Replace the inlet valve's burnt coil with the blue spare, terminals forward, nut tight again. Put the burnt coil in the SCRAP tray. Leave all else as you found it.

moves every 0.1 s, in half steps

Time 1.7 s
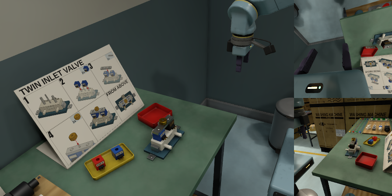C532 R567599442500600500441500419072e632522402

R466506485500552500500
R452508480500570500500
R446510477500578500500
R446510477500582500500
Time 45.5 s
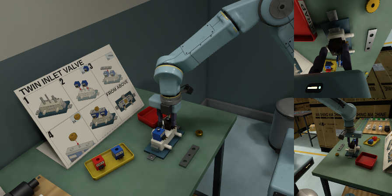C532 R505632419500600500583500444042e575540417

hold
hold
R500500500500500500480
hold
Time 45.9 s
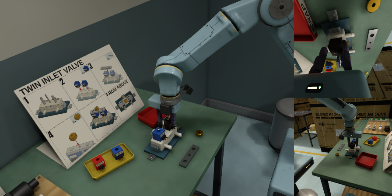C532 R505632419500600500583500444038e575540417

hold
hold
hold
hold
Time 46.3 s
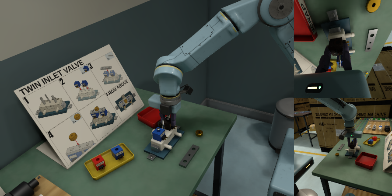C532 R505632419500600500583500444029e575540417

hold
R500498500500500500490
hold
hold
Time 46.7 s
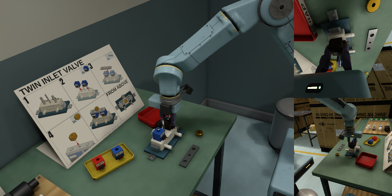C532 R505632419500600500583500444029e575540417

R500500500
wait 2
R500492500
R500482500
R500470500
R500462500
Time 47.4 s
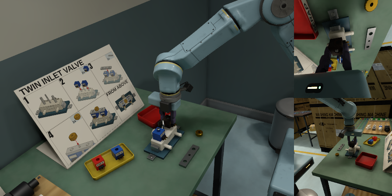C532 R505628419500600500583500444029e577539416

R500458500
R499460504
R494466518
R485476536
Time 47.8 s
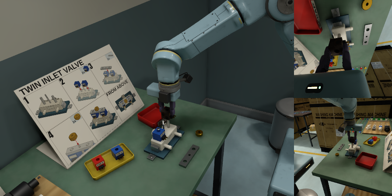C532 R504620420500600500583500444029e579538416

R479492554
R474508567
R468520579
R466528587
